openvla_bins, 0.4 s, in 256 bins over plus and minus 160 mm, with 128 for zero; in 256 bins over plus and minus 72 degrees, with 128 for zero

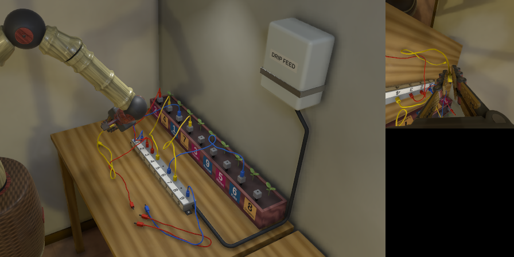R -326 -8 1630, -49 22 85, -54 -83 -10, 11. Base. Camera 1141, 3 -83 -56

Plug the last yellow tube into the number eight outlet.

156 155 94 126 149 183 0 128 128 128
